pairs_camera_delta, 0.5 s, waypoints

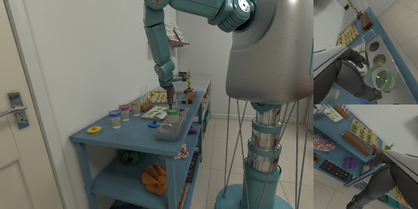R 658 -270 1208, 7 96 28, -86 -9 51, 96, tips 15 -12 123, 21 106 124, 4 106 125. L 72 -1 868, 7 96 28, -9 29 -95, 75, tips 16 -3 125, 21 -93 126, 4 -92 125. Base. Camera 378, -7 -96 -28

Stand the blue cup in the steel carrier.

R: position x=+0 y=+0 z=-1 thumb thumb_x=+0 thumb_y=+0 thumb_z=+0 | L: position x=-200 y=-8 z=+32 rotation rx=-1.6 ry=-22.0 rz=-6.3 grip=+10 thumb thumb_x=-1 thumb_y=+6 thumb_z=+0 index index_x=+0 index_y=-3 index_z=+0 middle middle_x=+0 middle_y=-4 middle_z=+0 | base forward=+0 left=+0 turn_left=+0.0
